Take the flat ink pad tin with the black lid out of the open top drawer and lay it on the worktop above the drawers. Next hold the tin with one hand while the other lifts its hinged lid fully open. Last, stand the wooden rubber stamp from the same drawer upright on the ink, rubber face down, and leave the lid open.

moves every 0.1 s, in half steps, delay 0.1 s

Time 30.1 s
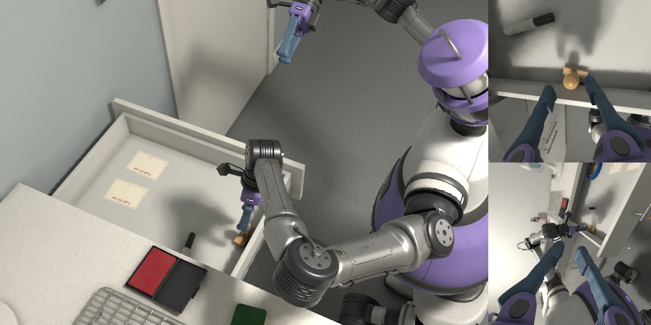C552 R515717498458542420520591537020e600733575 L489782424480597487519517597049e516714354

L491536496e501494506
L493532496e499498504
L493532496
L493530496
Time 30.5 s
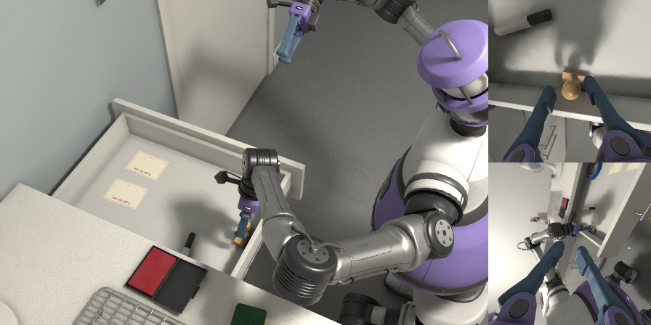C552 R515717498458542420520591537020e599734575 L488789423480597487519517597049e516714355

L494518499
hold
hold
L500500500500500500460
L500500500500500500460
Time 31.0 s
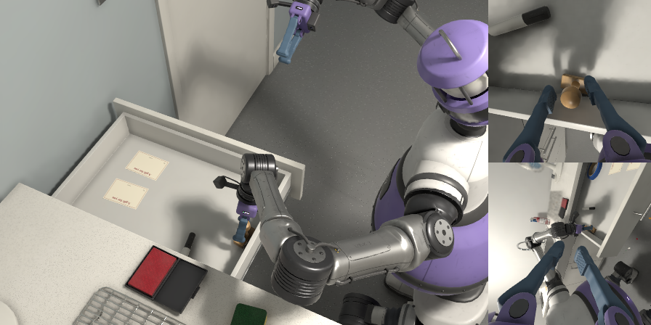C552 R515717498458542420520591537020e599734575 L487792423480597487519517597049e515715355

L500500500500500500460
L500500500500500500465
hold
hold
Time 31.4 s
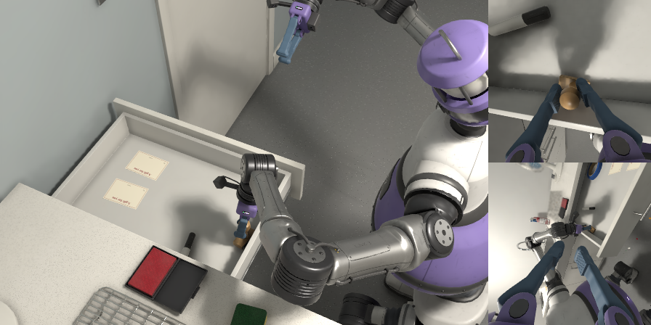C552 R515717498458542420520591537020e599734575 L487792423480597487519517597023e515715355

hold
hold
L497474495
L492446492
L488422489
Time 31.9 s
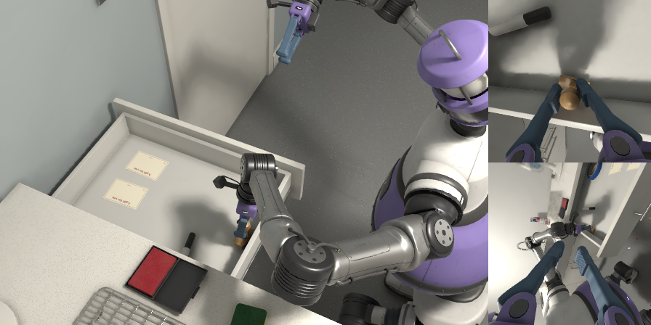C552 R515717498458542420520591537020e599734575 L486788422480597487519517597023e517713354

L485408486500498500500e520480484
L483402486e517480487
L483402486500498500500e517476496
L483402486e519472498
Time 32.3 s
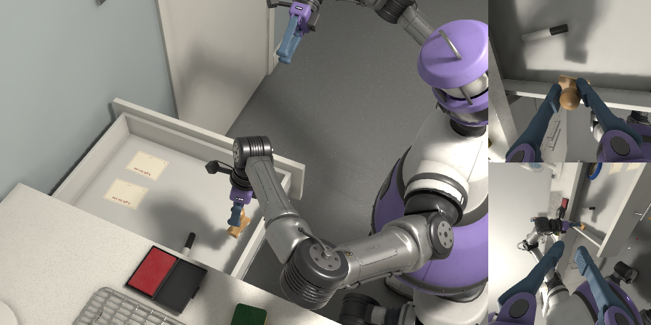C552 R515717498458542420520591537020e600734575 L483767419480597487519517597023e521708351

L481404484498498500500e516474503
L467412472498496502500e512480503
L454428459
L440454446500496500500
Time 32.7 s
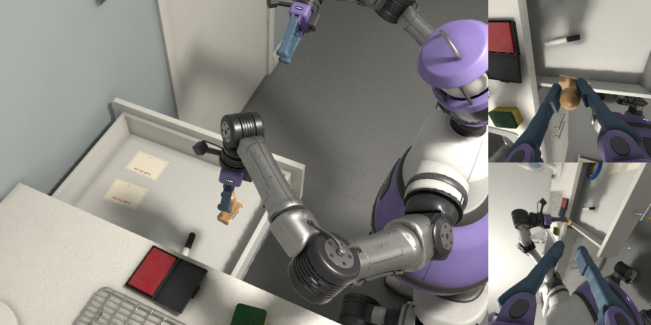C552 R515717498458542420520591537020e599734575 L477747414480597486516517597023e524704351

L430476437
L425490432500496502500
L425494432
L425496432498498502500e487516503
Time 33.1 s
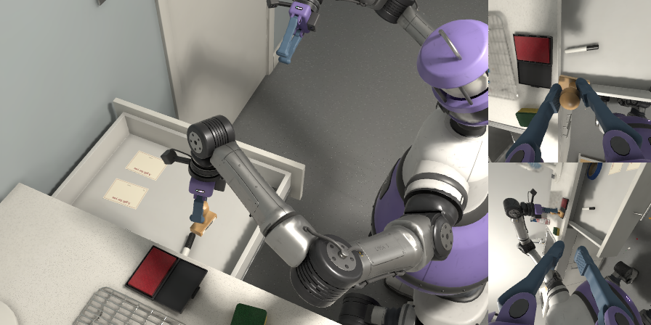C552 R515717498458542420520591537020e600734575 L461742400481597486514516598023e524706349

L424498434498496502500
L431506440
L444512449500498502500
L466524470
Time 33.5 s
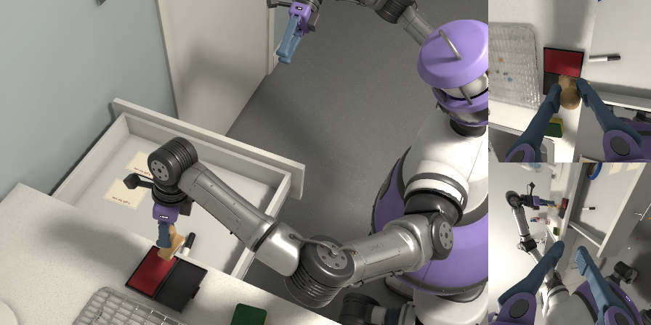C552 R515717498458542420520591537020e600734575 L446742385482597486512517598023e521709352

L486532489
L496524499
L500510502
hold
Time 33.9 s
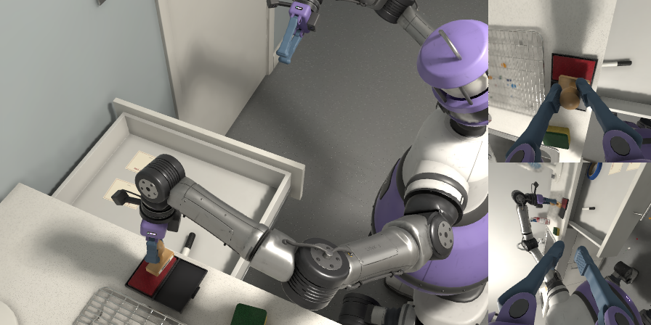C552 R515717498458542420520591537020e600734575 L443747383481597485511517598023e520710351

hold
L500500500
hold
L498502500
L487510495506500499500
L475518492511500496500
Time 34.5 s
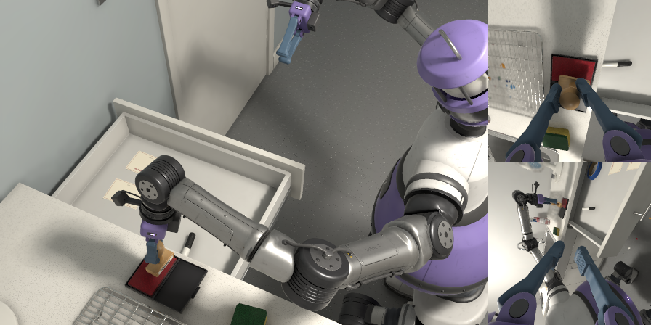C552 R515717498458542420520591537020e599734575 L441748382481597487511515598023e520711351

L475520492511500496500
L482516496506500499500
L491514496504500501500
L497514497502500500535
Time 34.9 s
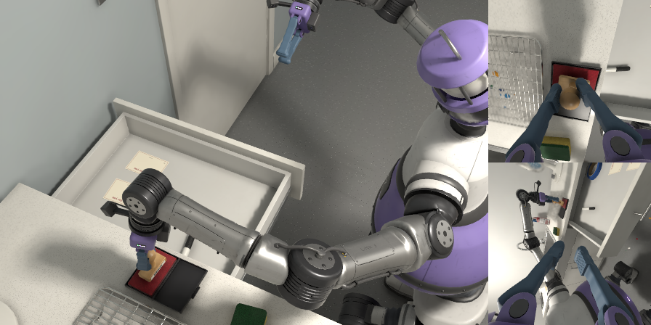C552 R515717498458542420520591537020e600734575 L437752381483598493511509599023e518713352

hold
hold
hold
hold
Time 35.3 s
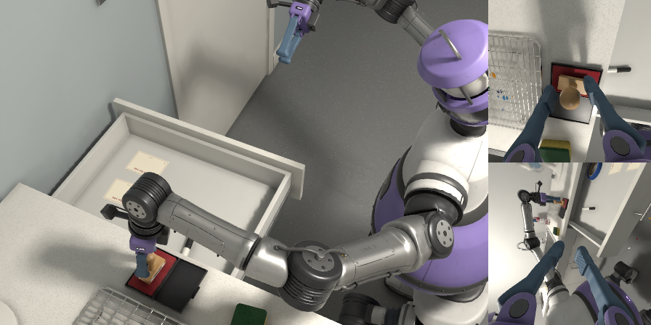C552 R515717498458542420520591537020e600734575 L437753381483598493511509599058e518714352

hold
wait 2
L503474503
L509448506
L515434514e503480515
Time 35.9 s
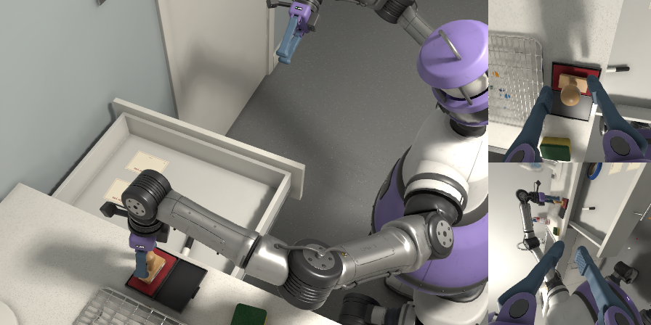C552 R515717498458542420520591537020e599734575 L438747382483598493512509599058e519711353

L520434521
L532444542
L543450563
L548460570
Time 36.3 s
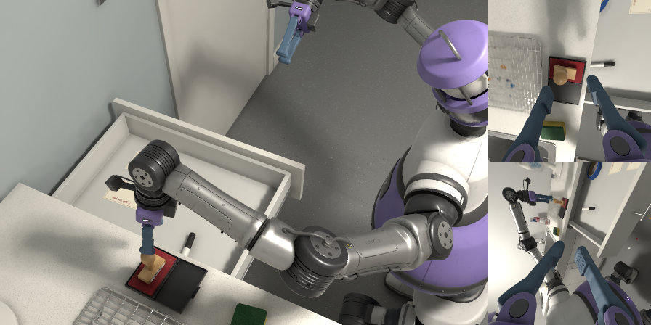C552 R515717498458542420520591537020e599734575 L445734391482598493511509599058e520705356

L547468568
L537474553e501486515
L526482539
L512492519
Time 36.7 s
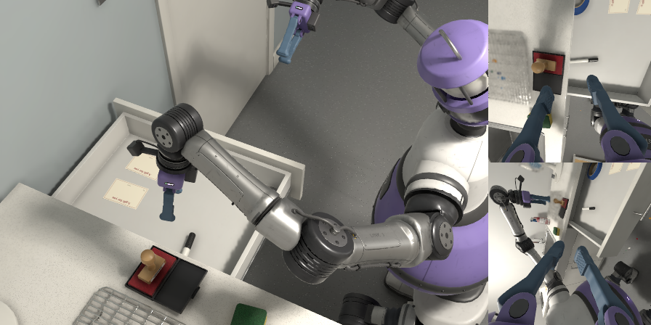C552 R515717498458542420520591537020e599734575 L453728403483598493511509599058e521702359

hold
L500500500
hold
hold
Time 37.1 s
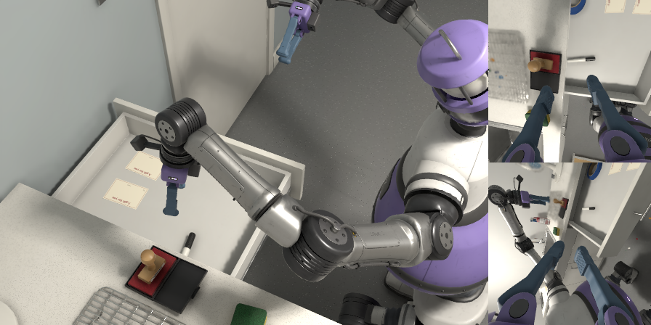C552 R515717498458542420520591537020e600734575 L454728404483598493511509599058e521701360

hold
hold
hold
hold
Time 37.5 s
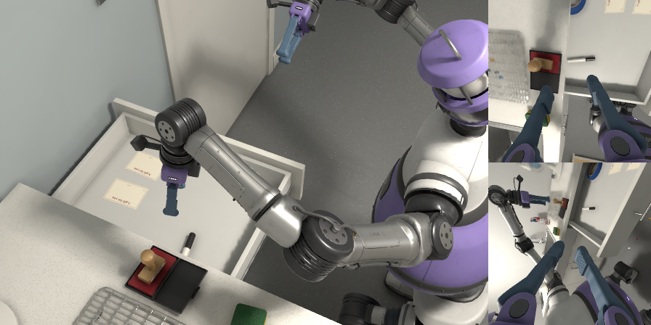C552 R515717498458542420520591537020e600734575 L454728404483598493511509599058e521701360

hold
hold
hold
hold
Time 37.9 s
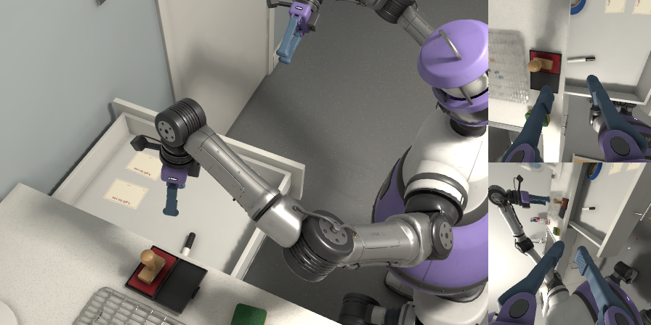C552 R515717498458542420520591537020e600734575 L454728404483598493511509599058e521701360

done
